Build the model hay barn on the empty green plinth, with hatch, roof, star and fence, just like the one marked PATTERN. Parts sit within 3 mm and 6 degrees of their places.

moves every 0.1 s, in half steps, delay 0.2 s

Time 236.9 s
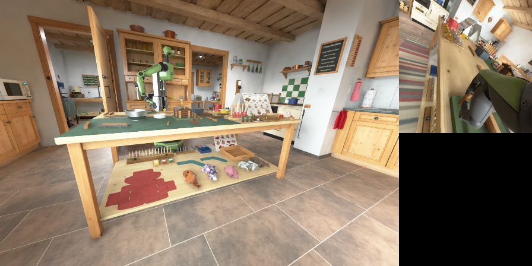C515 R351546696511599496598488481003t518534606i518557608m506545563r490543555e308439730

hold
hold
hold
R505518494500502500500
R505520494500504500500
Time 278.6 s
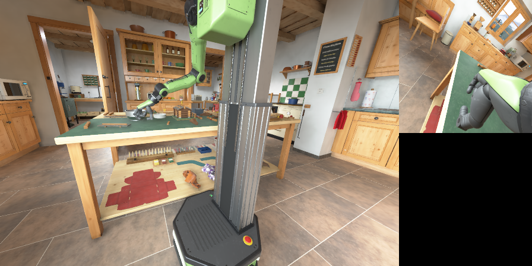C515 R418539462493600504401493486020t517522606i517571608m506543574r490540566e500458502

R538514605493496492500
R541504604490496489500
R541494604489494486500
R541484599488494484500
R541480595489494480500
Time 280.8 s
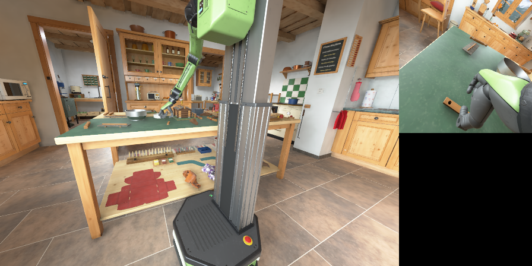C515 R439544512510599498402510482020t517522606i517571608m506543574r490540566e494431519

hold
hold
hold
hold
R502500501
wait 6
R505504504502502501500
R510512511502506501500t500503500i500497500
R511526514502506505500t500502500i500498499
R510538511502504510500t500502500i500497500
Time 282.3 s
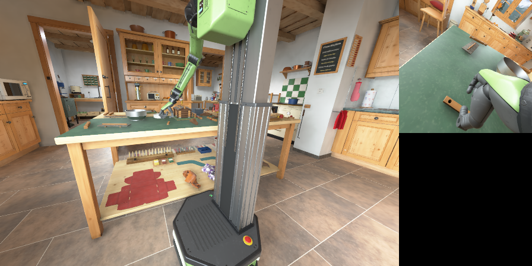C515 R440545514510599498402510484019t517523606i517571608m506543574r490540566e495433519

R506538505502504510500
R504530502501502507500t500503499i500496499m500500498r500500498
R501524498502502505500t500499500i500499500m500501500r500500501
R501520498t500502500i500497499m500500499r500500499
R501510498501500503500t501500501i500502501m500500501r500500501
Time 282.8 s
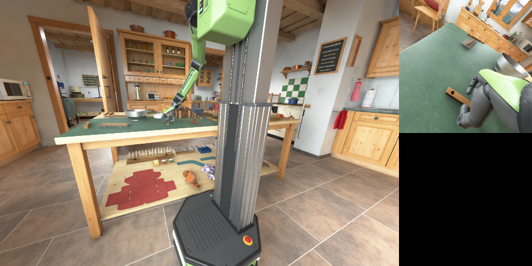C515 R441553515503600499401503487014t517526605i517566607m506543573r490540565e501443513

R500504500m500500501
hold
Rt500504500i500496500
Rt500505500i500495500
hold
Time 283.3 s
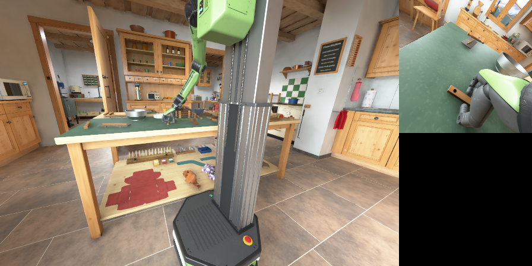C515 R441555515502600500401502487015t518526606i517568608m506544574r490540566e502445512

Ri501495500
Rt500501500i501495500
Rt500502500i501495500
Ri500498500
Rt500501499i500498499
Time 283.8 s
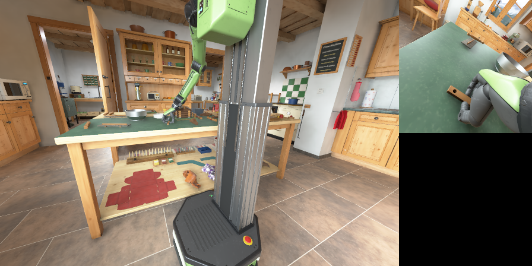C515 R441555515502600500401502487006t518531607i518560608m506544574r490540566e502445512

Rt500503497i500496497m500500497r500500497
Rt501506496i501494496
Rt501505497m500500497r500500497
Rt500506498i501492497m500500497r500500497
Rm500500497
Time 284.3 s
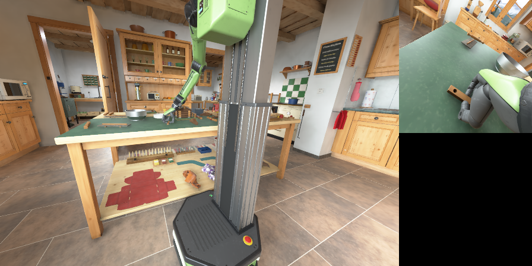C515 R441555515502600500401502487004t518533606i518560607m506544571r490540563e502445512

Rm500500497r500500497
Rm500500497r500501497
R500498500
R500492500m500500497r500501497
R500486500499500497500
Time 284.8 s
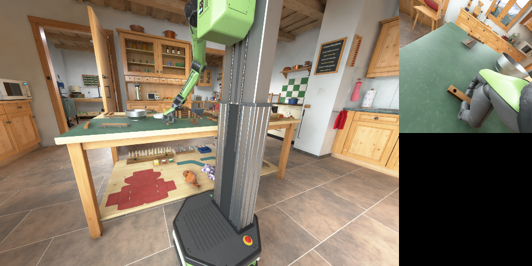C515 R441555515502600500401502487004t518533606i518559608m506544567r490541559e501445512

R499478502498500495500
R499470502499500493500m500501498r500501499
R496460500498500490500
R491456491499500488500
R473466457500498496500
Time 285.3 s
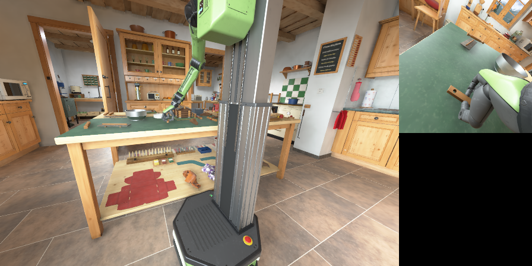C515 R441550515506600499401506486004t518533606i518559608m506544564r490542556e499440515

R456480423502496505500
R446486406503496512500
R446488406504496515500
R447490404504498515500
R450492401504498515500
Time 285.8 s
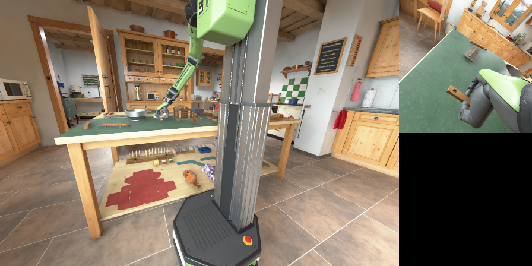C515 R430543497504600501401504484005t518533606i518559608m506545563r490542556e494436517

R459492396507498514500
R467492393507500510500
R473492389506500507500
R479492390505498504500
R486490390504498500500
